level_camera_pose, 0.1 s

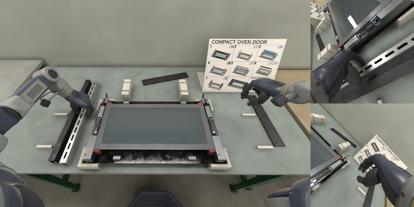R 371 423 357, -4 99 17, -25 -17 95, 17, tips 15 31 125, 24 63 125, 6 63 126, -10 40 66, -21 39 59. L -380 599 417, -25 97 1, -97 -25 0, 35, tips 15 -21 124, 24 -72 126, 7 -72 126, -10 -40 66, -22 -39 60. Base. Head 0 51. Camera 1454, 0 78 62, 100 0 0
R593606339496599517475483595017t500500500i500500500m500500500r500500500l500500500 L405650354475597501403475500035t500500500i500500500m500500500r500500500l500500500 B500500500 E500500

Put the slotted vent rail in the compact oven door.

Rm500501500l500500499 L405650354475597501403475500033t500498500i499503500m500503500
